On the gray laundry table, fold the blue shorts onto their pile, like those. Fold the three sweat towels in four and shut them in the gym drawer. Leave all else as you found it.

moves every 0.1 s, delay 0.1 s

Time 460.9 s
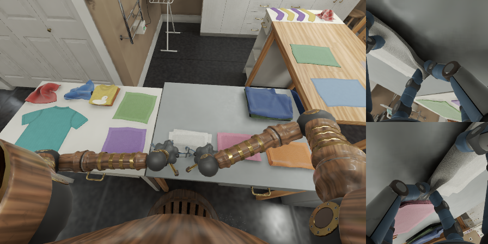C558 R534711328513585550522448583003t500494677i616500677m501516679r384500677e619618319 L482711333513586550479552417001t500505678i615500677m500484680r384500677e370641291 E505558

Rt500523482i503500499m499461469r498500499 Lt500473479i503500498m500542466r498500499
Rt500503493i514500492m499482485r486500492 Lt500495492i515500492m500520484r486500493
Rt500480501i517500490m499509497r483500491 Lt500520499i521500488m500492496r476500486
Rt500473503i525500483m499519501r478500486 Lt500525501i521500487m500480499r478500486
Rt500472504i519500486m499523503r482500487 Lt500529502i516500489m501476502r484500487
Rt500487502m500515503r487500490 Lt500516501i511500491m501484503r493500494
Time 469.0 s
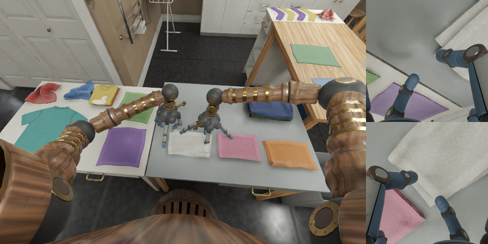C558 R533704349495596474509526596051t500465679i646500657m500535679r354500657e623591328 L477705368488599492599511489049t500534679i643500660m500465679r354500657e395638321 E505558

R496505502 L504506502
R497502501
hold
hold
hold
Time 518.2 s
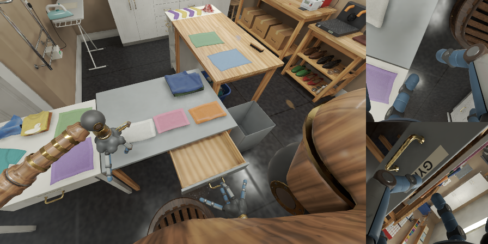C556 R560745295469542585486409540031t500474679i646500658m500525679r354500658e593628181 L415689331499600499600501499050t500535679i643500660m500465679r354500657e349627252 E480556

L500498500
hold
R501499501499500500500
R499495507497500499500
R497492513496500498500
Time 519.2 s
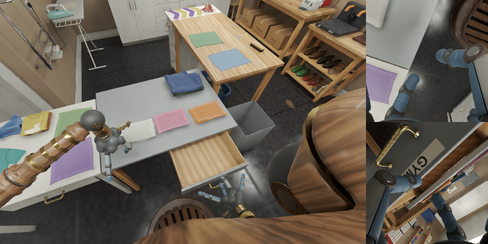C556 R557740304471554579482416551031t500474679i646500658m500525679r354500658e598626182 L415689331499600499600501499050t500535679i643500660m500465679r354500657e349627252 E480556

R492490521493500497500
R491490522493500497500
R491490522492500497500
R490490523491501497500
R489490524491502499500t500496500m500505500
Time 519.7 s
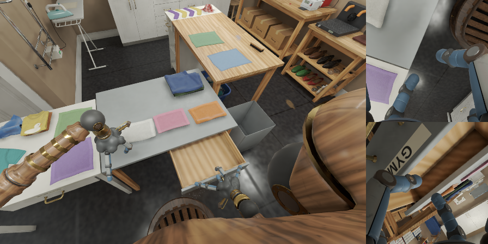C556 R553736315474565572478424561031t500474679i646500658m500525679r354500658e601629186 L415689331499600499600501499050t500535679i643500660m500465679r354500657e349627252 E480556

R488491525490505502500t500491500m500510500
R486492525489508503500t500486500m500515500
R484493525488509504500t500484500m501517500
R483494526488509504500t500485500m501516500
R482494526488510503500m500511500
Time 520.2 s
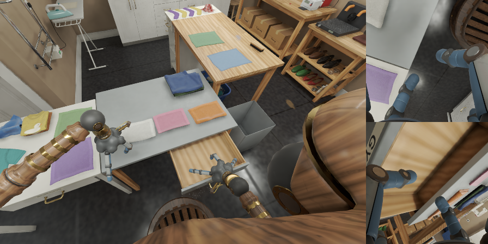C556 R545732328479577560488437577060t500460679i646500658m500539679r354500658e597642196 L415689331499600499600501499050t500535679i643500660m500465679r354500657e349627252 E480556

R481494526488511503500
R480494526488511503500
R479494526488511503500
R479494526488511502500
R479494526489512502500
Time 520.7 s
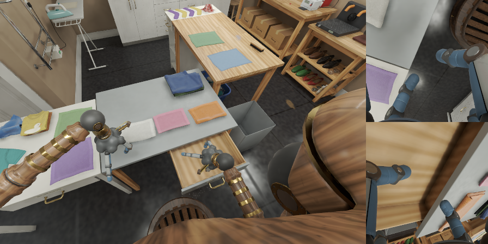C556 R534729344484589543511458590080t500450679i646500658m500550679r354500658e577664218 L415689330499600499600501499050t500535679i643500660m500465679r354500657e350627252 E480556

R479493527489512502500
R479492527489512501500
R478492526490512501500
R479492525491512501500
R478492525491512501500
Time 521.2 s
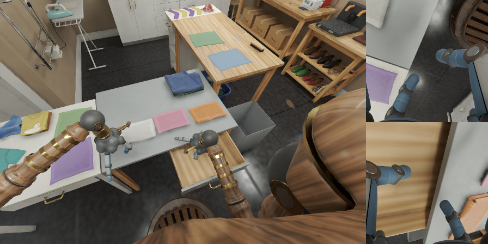C556 R523726357490595529531475592080t500450679i646500658m500550679r354500658e565674239 L415689330499600499600501499050t500535679i643500660m500465679r354500657e350627251 E480556

R479492526491512500500
R479493525491512500500
R478494525492512500500
R478495525493512500500
R479495524493512499500
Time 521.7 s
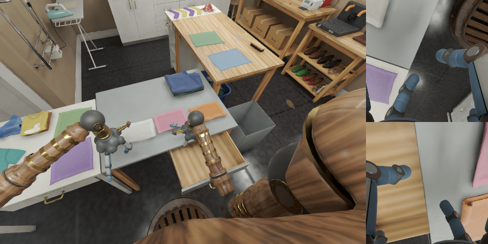C556 R511723370495599515552490585080t500450679i646500658m500550679r354500658e552678265 L415689330499600499600501499050t500535679i643500660m500465679r354500657e350627251 E480556

R480496523494512499500
R480496523495512499500
R481497522495512499500
R482497522496511500500
R482497521497510500500
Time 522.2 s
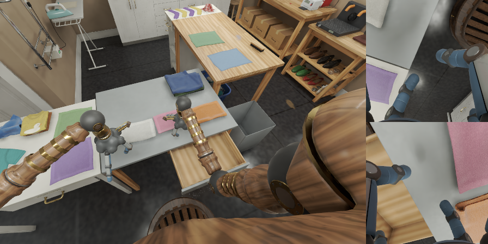C556 R499721383499600504571498570080t500450679i646500657m500550679r354500658e542674288 L416689330499600499600501499050t500535679i643500660m500465679r354500657e350627251 E480556

R482497520497510500500
R484498520499510500500
R485498519500510500500
R486498518501510500500
R487499518501509501500
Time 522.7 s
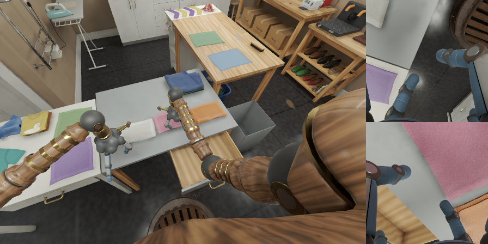C556 R490720394501600499584500555080t500450679i646500658m500550679r354500658e534669302 L416689330499600499600501499050t500535679i643500660m500465679r354500657e350627250 E480556

R488501517501508501500
R489502517501508500500
R490503516501508500500
R491504514501507501500
R492504513500505501500
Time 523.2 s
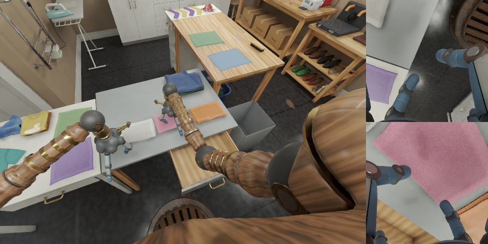C556 R483721404501600500592500540080t500450679i646500657m500550679r354500658e528664311 L416689330499600499600501499050t500535679i643500660m500465679r354500657e350627250 E480556

R494503511500503501500
R497501505501501500500
hold
hold
R502499499
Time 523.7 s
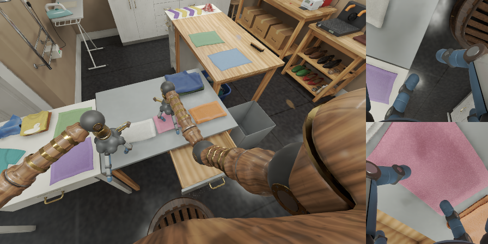C556 R479723409501600500594500535080t500450679i646500657m500550679r354500658e525661315 L416689329499600499600501499050t500535679i643500660m500465679r354500657e350627250 E480556

hold
hold
hold
R502499500
hold
hold
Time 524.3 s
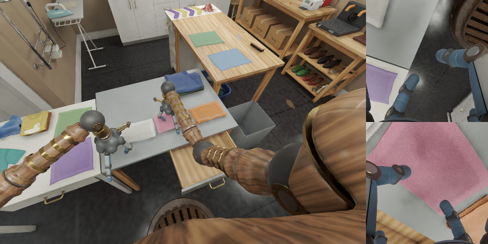C556 R480723409500600500593500535080t500450679i646500657m500550679r354500658e525661315 L416689330499600499600501499050t500535679i643500660m500465679r354500657e350627250 E480556

hold
R501504501
R502510502
R503513502500501501500
R502515502
R502516500
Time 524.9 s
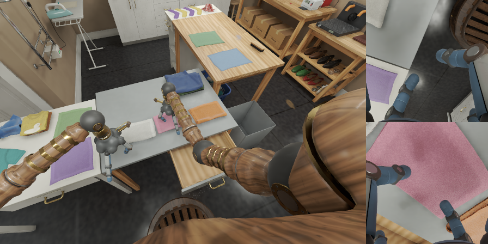C556 R480727410500600500594500535080t500450679i646500657m500550679r354500658e525661316 L416689330499600499600501499050t500535679i643500660m500465679r354500657e350627250 E480556

R501516499500501500500
R501514499
R501510500
R502506499
hold
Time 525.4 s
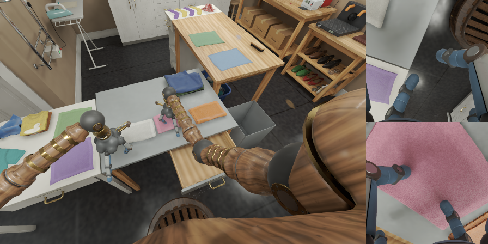C556 R480735410500600499594500534080t500450679i646500657m500550679r354500658e525660316 L416689329499600499600501499050t500535679i643500660m500465679r354500657e350627250 E480556

hold
hold
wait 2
R501501499
R501502499
R501503499
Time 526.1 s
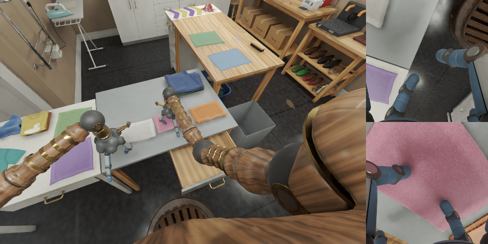C556 R480736410500600500594500534080t500450679i646500657m500550679r354500658e525661316 L416689330499600499600501499050t500535679i643500660m500465679r354500657e350627250 E480556

R501503500
R501503499
R501504499
R501504499m501500501
Rt500502501m501498501
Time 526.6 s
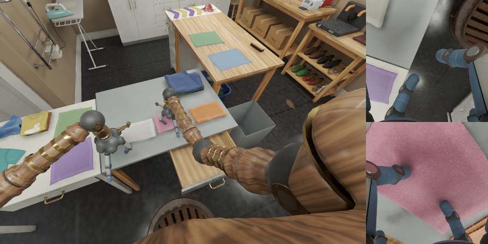C556 R480737411500600500594500534080t500451679i646500657m499550678r354500658e525660316 L416689330499600499600501499050t500535679i643500660m500465679r354500657e350627251 E480556

Rt500504500m501496500
Rt500505500m501495500
Rt500505500
Rt500505500m501496500
Rt500505500m500496500
Rt500505500
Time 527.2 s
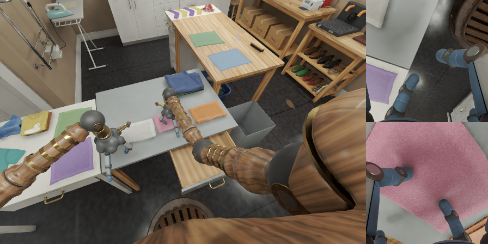C556 R480737411500600500594500534070t500456679i646500657m500546678r354500658e525660317 L416689330499600499600501499050t500535679i643500660m500465679r354500657e350627251 E480556

Rt500505500m500496501
Rt500505500
Rt500505500m500496501
Rt500505500m500495500
Rt500505500m500494500
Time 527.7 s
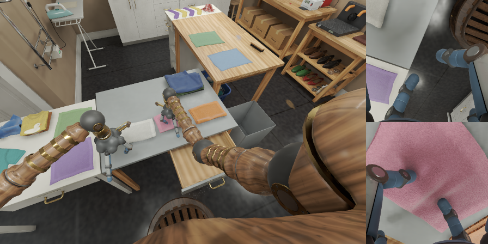C556 R480737411500600500594500534061t500462679i646500657m500543679r354500658e525660317 L416689330499600499600501499050t500535679i643500660m500465679r354500657e350627251 E480556

Rt500505500m500494500
R502503498t500505500m500495500
Rt500505500m500495500
Rt500506500m500495500
Rt500506500m500495500
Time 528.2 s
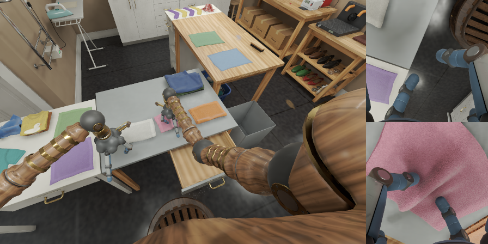C556 R480737411500600500594500534046t500470679i646500657m500536679r354500658e525660316 L416689330499600499600501499050t500535679i643500660m500465679r354500657e350627251 E480556

R502504498t500506500m500495500
Rt500506500m500495500
Rt500506500m500495500
Rt500506499m500495500
R502503498t500501499m500495500
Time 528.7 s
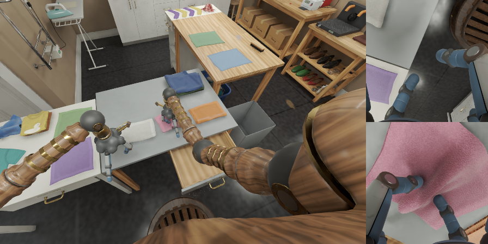C556 R480737411500600500594500534033t500478679i646500657m500530679r354500658e525660316 L416689330499600499600501499050t500535679i643500660m500465679r354500657e350627251 E480556

Rm500495500
Rm500495500
R502504498m500496500
Rm500496501
R502503498t500499501m500497501
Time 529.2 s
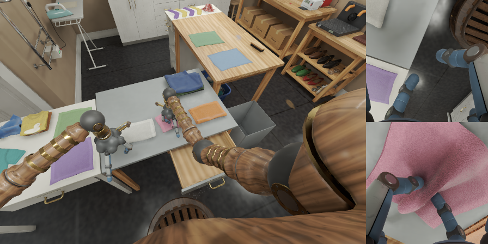C556 R480737411500600500594500534024t500479678i646500657m500523678r354500658e525660316 L416689330499600499600501499050t500535679i643500660m500465679r354500657e350627251 E480556

Rm500496501
Rm500495500
Rm500495500
R501503498m500495500
Rt500506497i499500501m500492496
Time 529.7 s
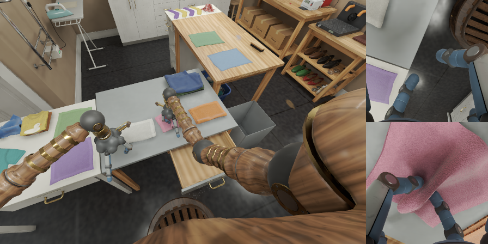C556 R480737411500600500594500534020t500478679i646500657m500517679r354500658e525660316 L416689330499600499600501499050t500535679i643500660m500465679r354500657e350627251 E480556

Rt500519490i494500505m500475484r504500503
Rt500529482i493500506m500462470r507500506
Rt500528480i492500506m501461467r508500506
Rt500526481i492500506m501463468r508500506
R502503498t500525482i492500506r508500506
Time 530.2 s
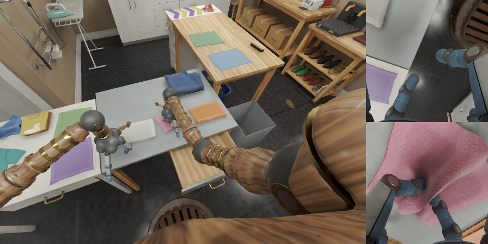C556 R480737411500600500594500534006t500485676i638500664m499511676r362500664e525660316 L416689330499600499600501499050t500535679i643500660m500465679r354500657e350627250 E480556

Ri492500505m501463469r508500505
Ri492500505r508500505
Ri492500505r508500505
R502503499i492500505r508500505
Ri491500505r509500505
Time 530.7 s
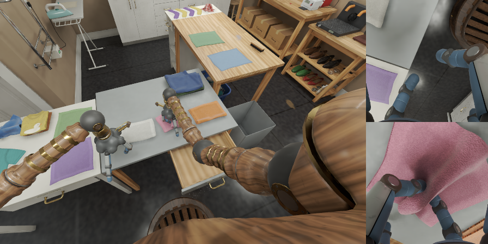C556 R480737411500600500594500534006t500485676i627500671m499511676r372500671e525660316 L416689330499600499600501499050t500535679i643500660m500465679r354500657e350627251 E480556

hold
Rr505500502
Ri497500501r504500502
R502503498i497500501r503500501
hold
hold
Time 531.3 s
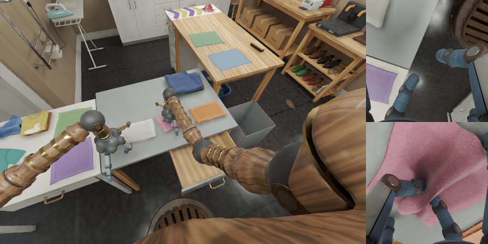C556 R480737411500600500594501534006t500485676i616500677m499511676r384500677e525660316 L416689330499600499600501499050t500535679i643500660m500465679r354500657e350627251 E480556

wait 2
R501498499
R502497499
R502495499
R502490498
R501485499
R501484499
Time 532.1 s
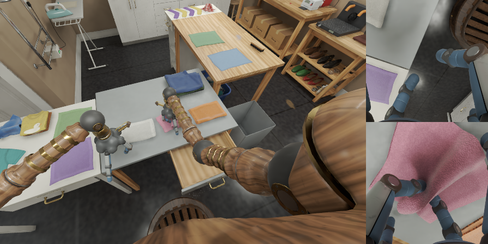C556 R480735410500600500594500534006t500485676i616500677m499511676r384500677e525661315 L416688329499600499600501499050t500535679i643500660m500465679r354500657e350627250 E480556

R501482499
R501482500
R501481500
R501481500
R501481499
